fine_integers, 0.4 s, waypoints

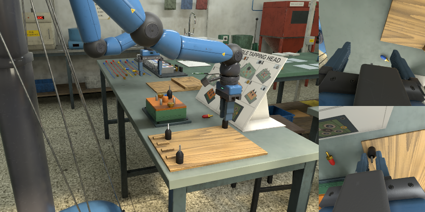R 618 -71 56, 0 0 -100, 17 -98 0, 20. L 393 434 114, 0 -1 -100, 98 20 0, 94. Base. Camera 251 -948 415, 13 94 -33, 99 -14 0
61834,-7136,5606,31279,2744,-43,2035,39256,43433,11443,19858,24297,-57,9359,0,0,0

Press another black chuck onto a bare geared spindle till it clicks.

61791,-7133,5544,31278,2744,-52,35,39255,43433,11443,19894,24277,-52,9359,-6,-10,-2
